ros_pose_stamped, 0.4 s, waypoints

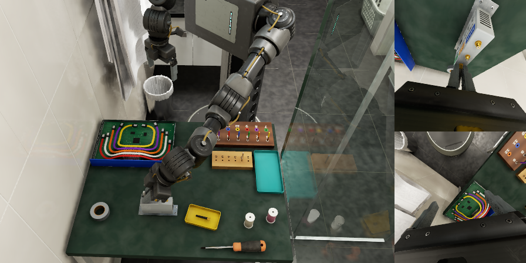R 457 12 235, 0 0 -100, 0 100 0, 110. L 819 280 88, 42 -36 -84, 65 76 0, 8. Camera 1111 763 1077, -47 -42 -77, -66 75 0
right_pose: {position: {x: 0.4572, y: 0.0120, z: 0.2350}, orientation: {x: 0.000, y: -1.000, z: 0.000, w: 0.001}}
right_gripper: {position: 0.1100}
left_pose: {position: {x: 0.8191, y: 0.2803, z: 0.0880}, orientation: {x: 0.334, y: 0.898, z: -0.100, w: 0.268}}
left_gripper: {position: 0.0081}

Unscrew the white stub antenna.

right_pose: {position: {x: 0.4560, y: 0.0122, z: 0.2357}, orientation: {x: 0.000, y: -1.000, z: 0.000, w: 0.000}}
left_pose: {position: {x: 0.8185, y: 0.2790, z: 0.0888}, orientation: {x: 0.151, y: 0.947, z: -0.048, w: 0.281}}
left_gripper: {position: 0.0001}
